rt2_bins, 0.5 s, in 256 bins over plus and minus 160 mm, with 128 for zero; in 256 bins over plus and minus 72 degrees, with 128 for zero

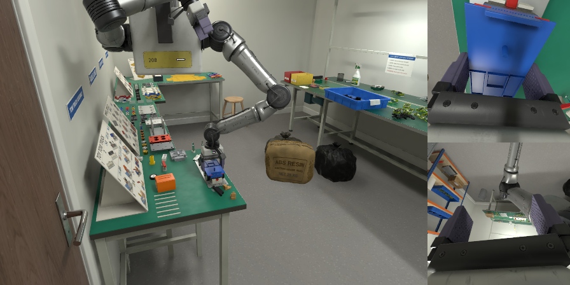R 207 166 646, 16 43 -89, -95 -16 -25, 94. L 195 187 55, 1 0 -100, 24 -97 0, 83. Base. Camera 1332 155 674, -92 3 -40, 4 100 -1

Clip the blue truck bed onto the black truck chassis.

0 128 128 128 128 128 128 0 128 128 134 128 128 128 0 128 128 128
